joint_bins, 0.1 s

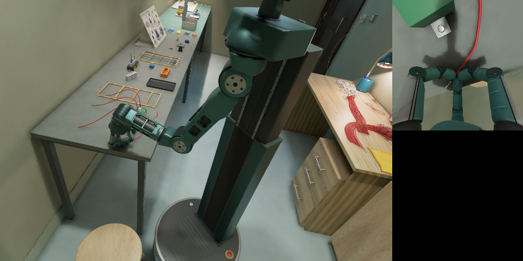R joints 53 17 88 -28 -76 -135, 312 -385 806, 1 0 -100, 14 99 0, 4, tips 0 -13 136, 9 5 136, -7 4 136. Torso joints 683. Base. Camera 619 427 1620, -54 -56 -62, -79 58 16

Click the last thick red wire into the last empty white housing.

128 129 132 128 123 126 0 128 128 128 128 128 128 128 128 128 128 128 128 128
